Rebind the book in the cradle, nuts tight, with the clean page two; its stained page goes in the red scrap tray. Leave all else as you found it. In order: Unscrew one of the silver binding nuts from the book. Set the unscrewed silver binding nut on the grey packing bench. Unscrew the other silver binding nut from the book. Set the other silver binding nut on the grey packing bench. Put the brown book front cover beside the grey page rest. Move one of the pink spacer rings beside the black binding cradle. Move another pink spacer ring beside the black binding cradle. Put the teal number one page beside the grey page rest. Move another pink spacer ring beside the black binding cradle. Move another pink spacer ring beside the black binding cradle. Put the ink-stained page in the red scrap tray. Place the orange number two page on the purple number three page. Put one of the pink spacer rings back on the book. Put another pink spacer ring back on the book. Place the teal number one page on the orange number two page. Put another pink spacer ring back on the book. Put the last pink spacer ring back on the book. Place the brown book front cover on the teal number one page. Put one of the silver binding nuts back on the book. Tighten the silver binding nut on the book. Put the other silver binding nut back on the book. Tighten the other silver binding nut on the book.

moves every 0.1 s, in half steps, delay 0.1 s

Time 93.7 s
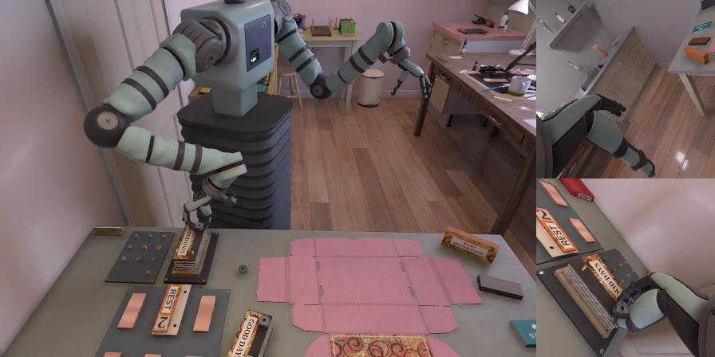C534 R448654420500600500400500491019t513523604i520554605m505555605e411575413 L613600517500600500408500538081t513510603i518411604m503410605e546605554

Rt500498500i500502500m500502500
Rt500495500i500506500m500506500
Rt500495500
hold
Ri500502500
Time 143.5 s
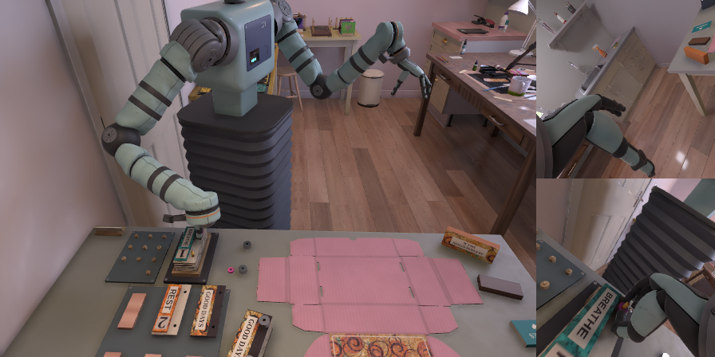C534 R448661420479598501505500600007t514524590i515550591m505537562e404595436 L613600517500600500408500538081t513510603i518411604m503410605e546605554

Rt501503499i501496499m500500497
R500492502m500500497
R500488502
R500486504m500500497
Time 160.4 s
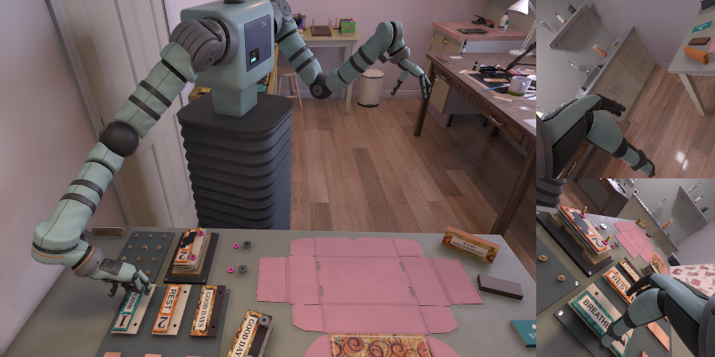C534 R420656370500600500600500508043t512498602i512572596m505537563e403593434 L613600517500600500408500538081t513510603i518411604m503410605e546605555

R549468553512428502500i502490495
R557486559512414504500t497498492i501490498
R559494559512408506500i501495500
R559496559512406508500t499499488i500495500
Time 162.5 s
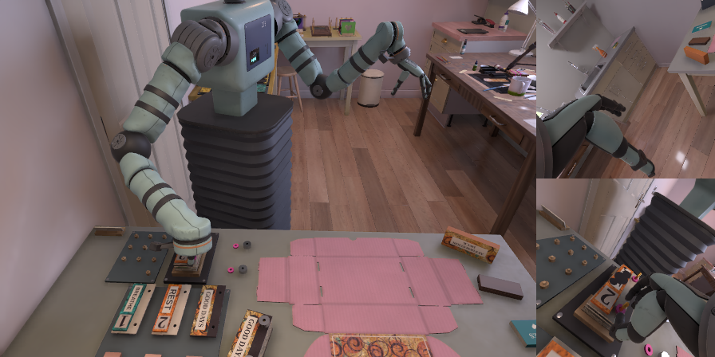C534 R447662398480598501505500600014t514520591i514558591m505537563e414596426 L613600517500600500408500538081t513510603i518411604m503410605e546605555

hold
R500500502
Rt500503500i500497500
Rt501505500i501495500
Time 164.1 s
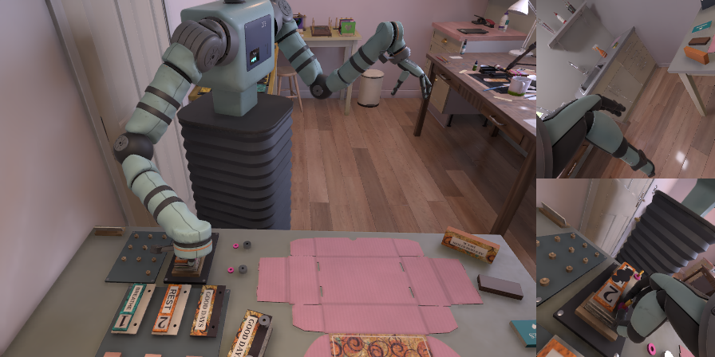C534 R447662398479598501505500600005t515525590i516550592m505537558e414596426 L613600517500600500408500539081t513510603i518411604m503410605e546605555

R500482502
R500480502
R500480502i501496498m500500498
R498482502
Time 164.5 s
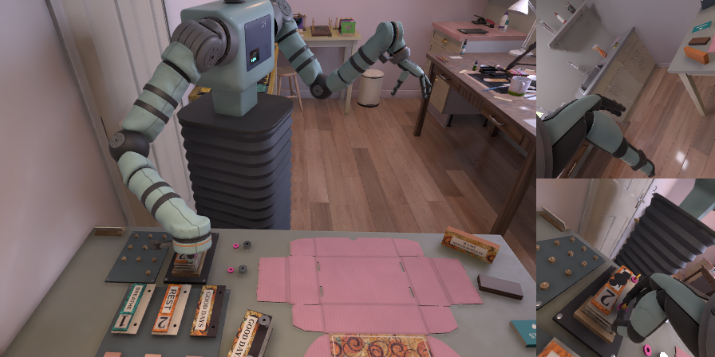C534 R447659398479598501505500600005t515525590i515550592m505537556e413594425 L613600517500600500408500539081t513510603i518411604m503410605e546605555

R498482504
R500480502
R500482502
R500488502
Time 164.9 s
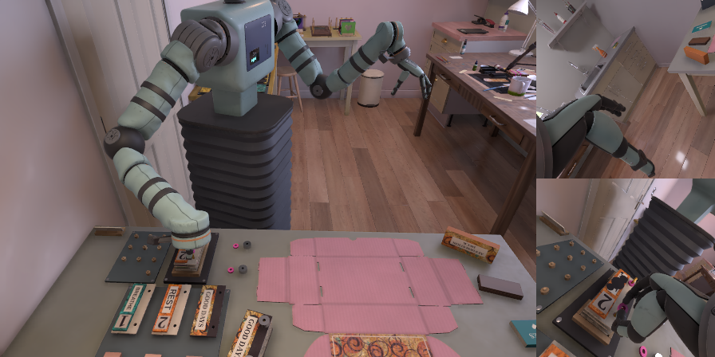C534 R447656398479598501505500600005t514525591i516549592m505537555e411591424 L613600517500600500408500538081t513510603i518411604m503410605e546605555

R498494502
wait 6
R498496502
hold
hold
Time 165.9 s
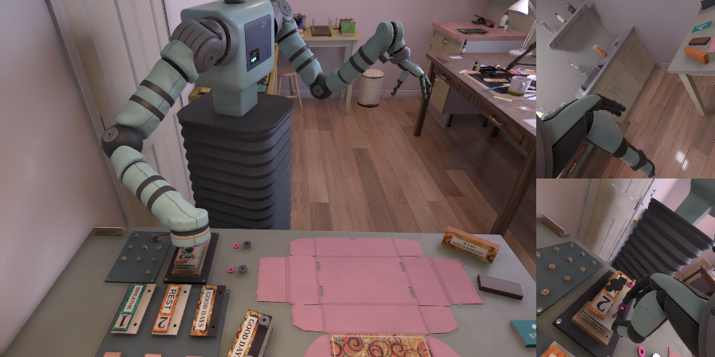C534 R447655398479598501505500600005t514525591i516549592m505537555e411591423 L613600517500600500408500538081t513510603i518411604m503410605e546605555

R504486502
R516476502
R542480503e520500482
R564494501e540514479
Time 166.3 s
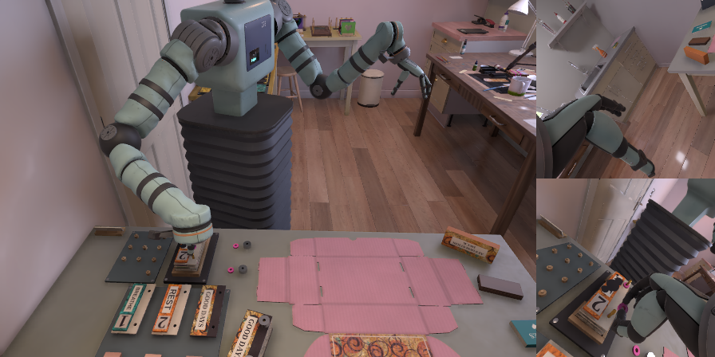C534 R451652398479598501505500600005t514525591i516549592m505537555e412590421 L613600517500600500408500538081t513510603i518411604m503410605e546605555

R568522501e554530485
R558548501t502505498m500501499e562546501
R534568503e558556519
R510576502
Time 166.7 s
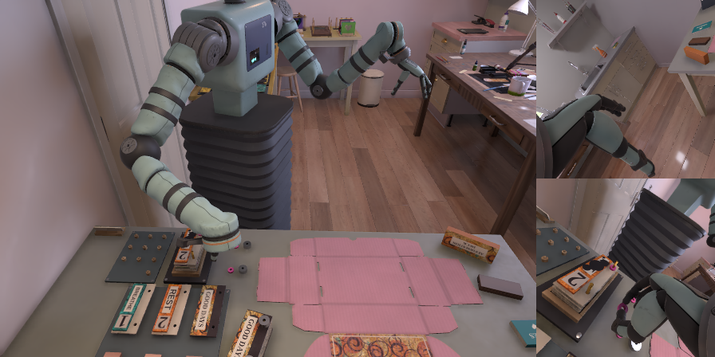C534 R463662397479598502505499600005t515525591i516549592m505537554e425598421 L613600517500600500408500539081t513510603i518411604m503410605e546605555

R498568504
R498550504
R498528504
R498510502t500503499i500497499
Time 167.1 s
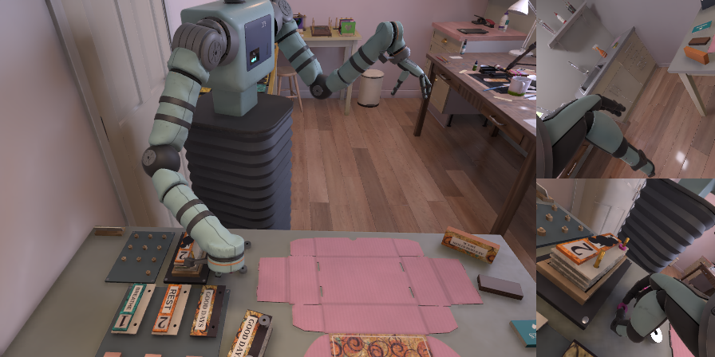C534 R463674398479598502505499600005t516525591i516550592m505538554e431605425 L613600517500600500408500538081t513510603i518411604m503410605e545605555

Rt500501500i500499500
Rt500499500i500501500
Rt500498500i500502500
Rt500498500i500502500
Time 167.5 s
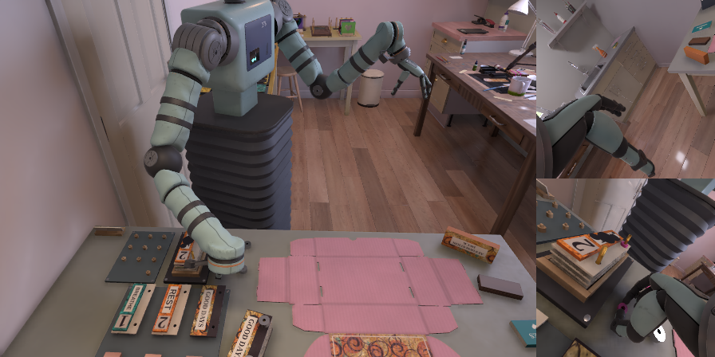C534 R463674397479598501505500600007t516525591i515550592m505538554e432605425 L613600517500600500408500538081t513510603i518411604m503410605e546605555

Rt500497500i500503500
Rt499495500i499507500m500499504
Rt499497500m500500505
Rm500500505
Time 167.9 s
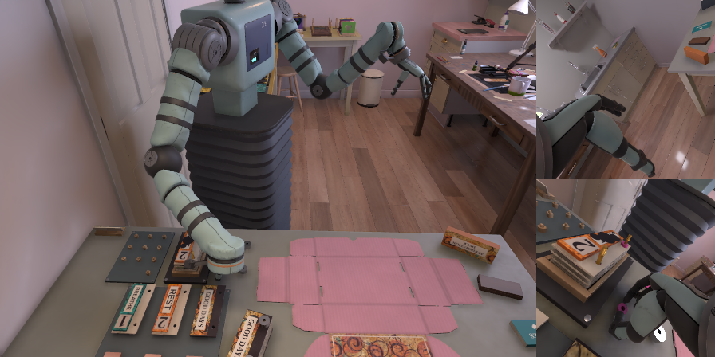C534 R463674397479598501505500600014t515520591i515556592m505537557e432605425 L613600517500600500408500538081t513510603i518411604m503410605e546605555

Rt499500500m500500505
hold
hold
Rm500500501
Rm500500501
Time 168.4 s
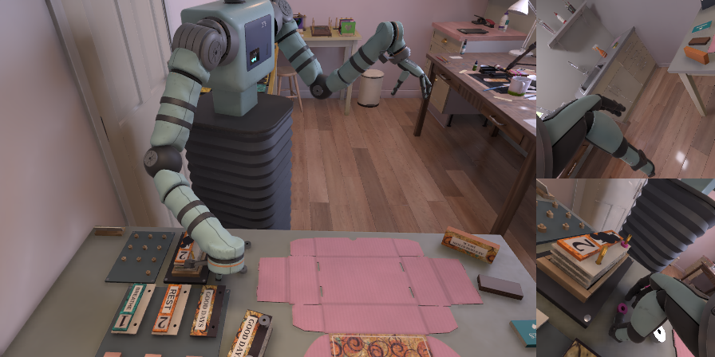C534 R463674397479598501505500600015t514520591i514558592m505537562e432605425 L613600517500600500408500539081t513510603i518411604m503410605e546605555

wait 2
R500480504500498500500
R500460504
R498436502
R496416504
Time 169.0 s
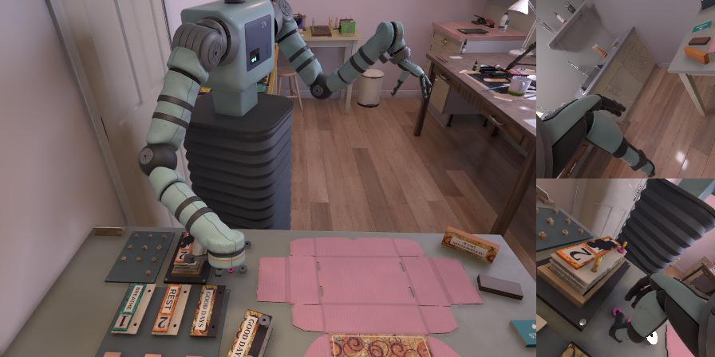C534 R463666397479598501504500600015t514520591i514558592m505537562e427601422 L613600517500600500408500538081t513510603i518411604m503410605e546605555

R484414524e442452485
R467426547
R453456567
R445484581
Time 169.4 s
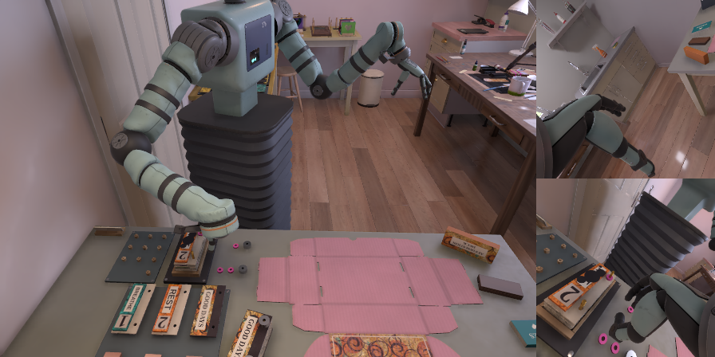C534 R457652406479598500504501600015t514520591i514558592m505537562e412592423 L613600517500600500408500539081t513510603i518411604m503410605e546605555

R447510579e445508563
R453526567e463522567
R471532539
R490532516
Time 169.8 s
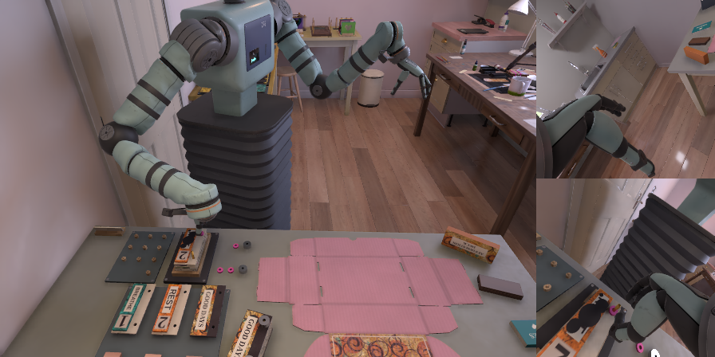C534 R448657420480598501504500600015t514520591i514558592m505537562e403595436 L613600517500600500408500538081t513510603i518411604m503410605e546605555

R500520504
hold
hold
hold
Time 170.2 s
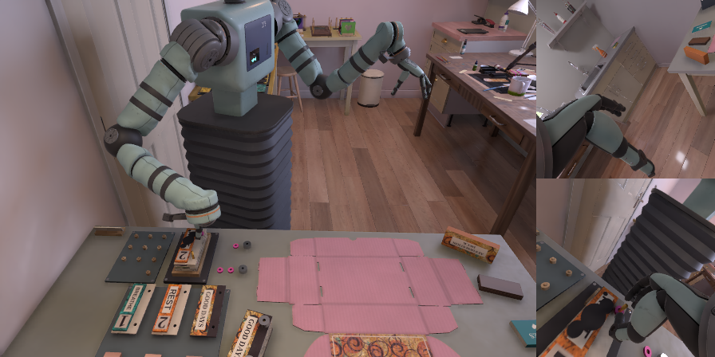C534 R448660420479598501504500600015t514520591i514558592m505537562e404597437 L613600517500600500408500539081t513510603i518411604m503410605e546605554

R498504504
R498512502
R500512500
R500506502
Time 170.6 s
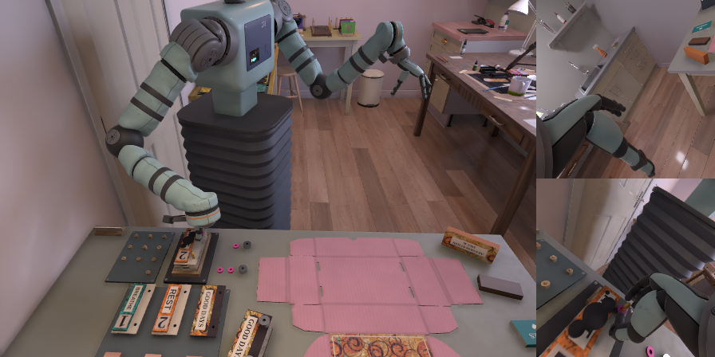C534 R448662420479598501504500600015t514520591i514558592m505537562e405598438 L613600517500600500408500538081t513510603i518411604m503410605e546605554

R500502502
R500500502
hold
hold
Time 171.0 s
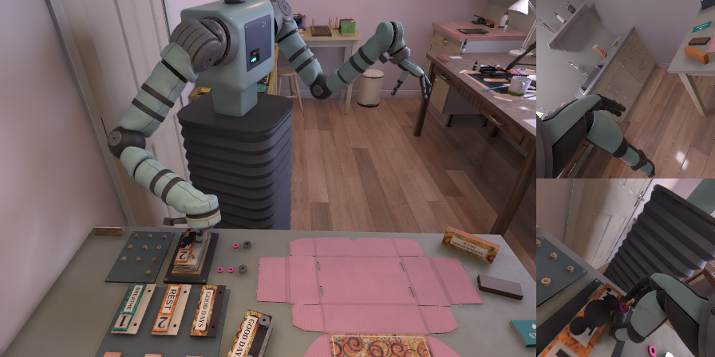C534 R448663420479598501504500600014t514520591i514558592m505537562e406599438 L613600517500600500408500538081t513510603i518411604m503410605e546605555

Rt500505500i500494500
hold
hold
Ri500495500
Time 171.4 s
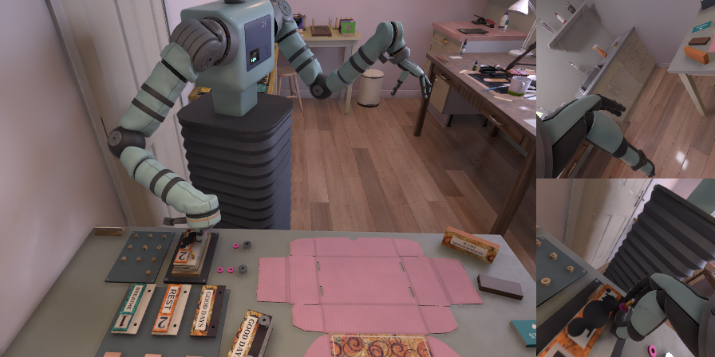C534 R448663420479598501504500600008t514524591i515553592m505537562e406599439 L613600517500600500408500539081t513510603i518411604m503410605e546605555

Rt500502500i500497500
hold
Rt500499499i500498498
Rt500501498i501496497m500500498
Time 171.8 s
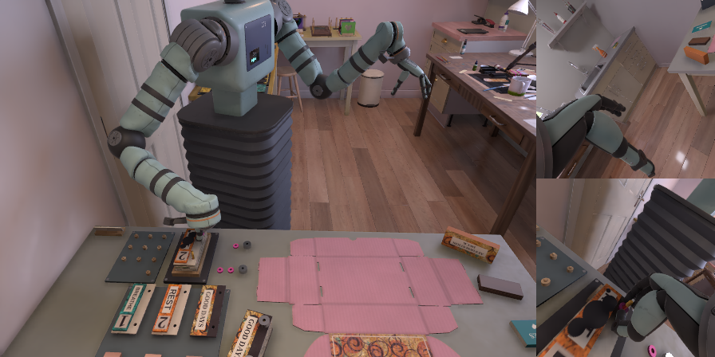C534 R448663420479598501504500600006t514525591i515551592m505537562e406599438 L613600517500600500408500538081t513510603i518411604m503410605e546605555

Ri501496498m500500497
Rt501503499
R500494502m500500497
R500492502i500496499
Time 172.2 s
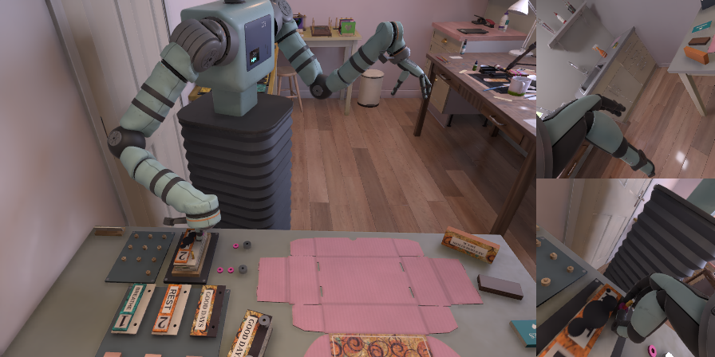C534 R448663420479598501504500600005t515525590i515550592m505537559e406599438 L613600517500600500408500538081t513510603i518411604m503410605e546605554

R500488502m500500497
R500482502t500501499i500497499
R498480502t500502499
R498480502
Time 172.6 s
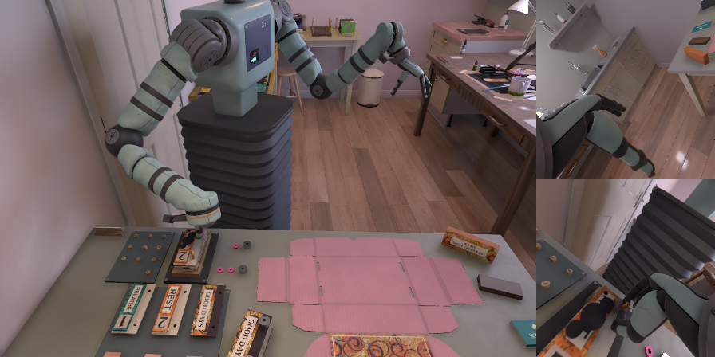C534 R448660420479598501504500600005t515526590i515549592m505537556e404597437 L613600517500600500408500538081t513510603i518411604m503410605e546605554

R500482502m500500501
R500482502
R500480502
R500480502e494492498
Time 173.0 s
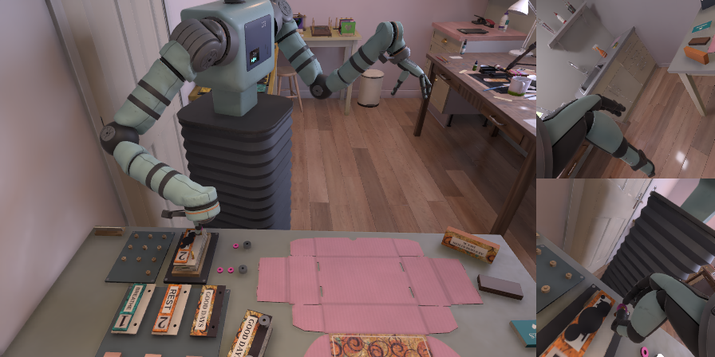C534 R448656420479598501504500600005t515526590i515549592m505537557e403594436 L613600517500600500408500538081t513510603i518411604m503410605e546605554

R498484502
hold
R500496504
hold
hold
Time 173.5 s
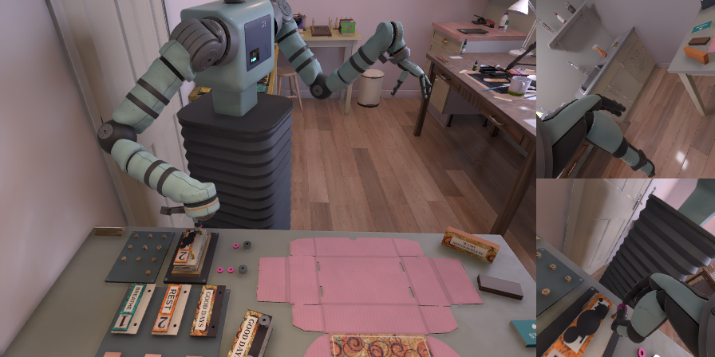C534 R448655420479598501504500600005t515526590i515549592m505537557e402593435 L613600517500600500408500538081t513510603i518411604m503410605e546605555

R506486502500502500500
R516476502
R540480501
R562492501
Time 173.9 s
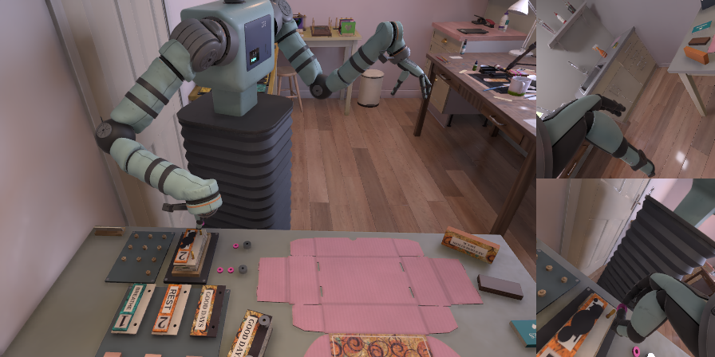C534 R452652420479598501505500600005t515526590i515549592m505537557e404592432 L613600517500600500408500538081t513510603i518411604m503410605e546605555

R568520501e554534481
R560548501e560552501
R536566503e552558521
R510576502498500500500i501497498e539554535
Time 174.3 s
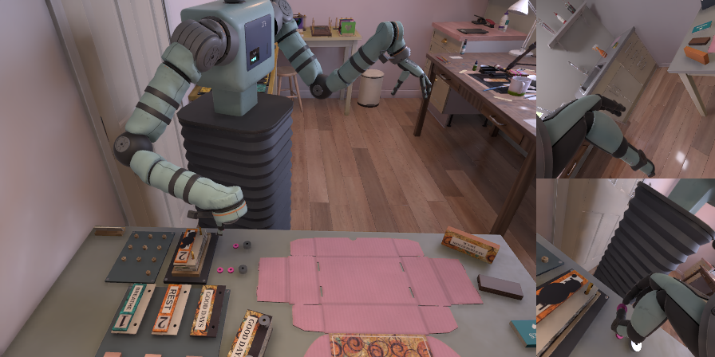C534 R465662419479598502505499600005t515526590i515549592m505537557e416601431 L613600517500600500408500539081t513510603i518411604m503410605e546605555

R498566504t500503499i501496498m500500499e529542535
R498548504i501495498e524530526
R498526502t500504499m500500498
R500510502t500503499i501497499
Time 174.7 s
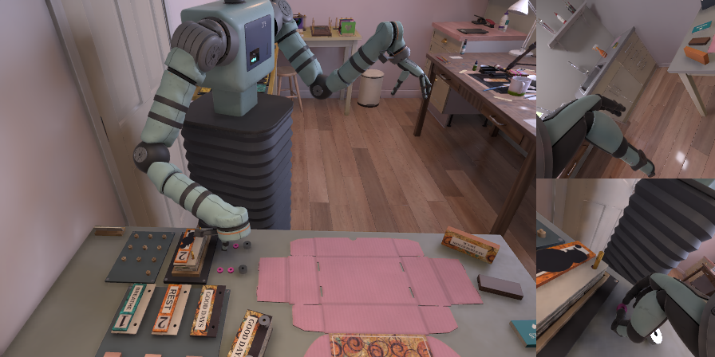C534 R464673419479598502505499600005t515526591i515549592m505537556e421608436 L613600517500600500408500538081t513510603i518411604m503410605e546605554

Rt500501499i500499499m500501500
Rt500500499i500501500m500500501
R498496502t500499500i500502500
Rt500497500i500503500
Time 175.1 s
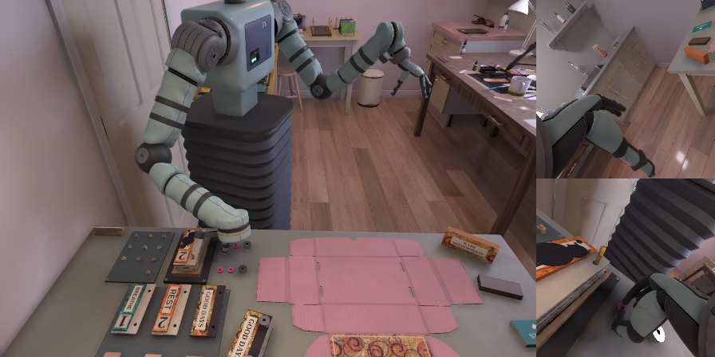C534 R465674419479598501505500600005t515525590i516549592m505537556e421609436 L613600517500600500408500538081t513510603i518411604m503410605e546605554

Rt499495501i499507500m500500502
Rt499495500i498508500m500500504
Rt499497500m500500504
Rt500499500m500500504
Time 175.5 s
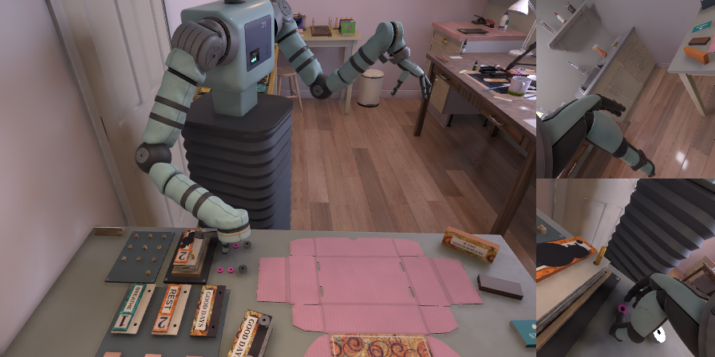C534 R464674419479598501505500600014t514520590i514557592m505537560e421609436 L613600517500600500408500538081t513510603i518411604m503410605e546605554

hold
hold
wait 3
R498480502
R498460502
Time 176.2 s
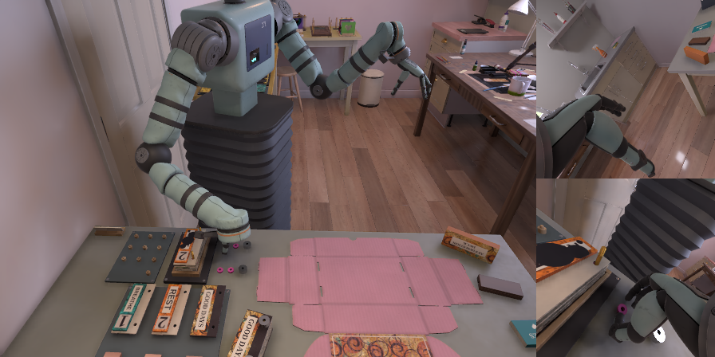C534 R464672419479598501505500600015t514520591i514558592m505537562e421608436 L613600517500600500408500538081t513510603i518411604m503410605e546605554

R498434502
R496414500500508498500e461454471
R482414494500542494500e442458501
R468424487500576490500e425466539
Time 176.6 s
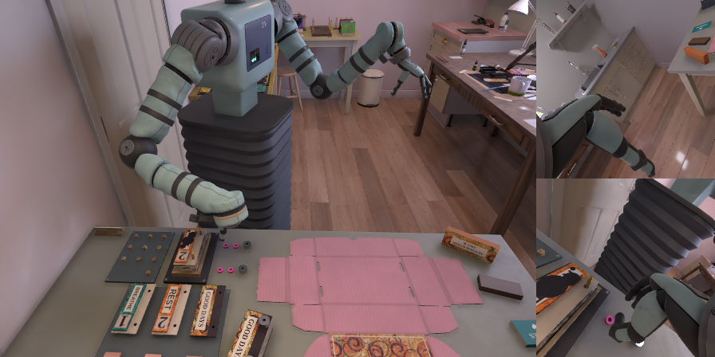C534 R463657419481598503518501598015t514520591i514558592m505537562e411599432 L613600517500600500408500539081t513510603i518411604m503410605e546605554

R456448481496592488500e427484575
R450472477494598488500e442504601
R448488477492600490500e462516615
R448496477490600494500e478520620
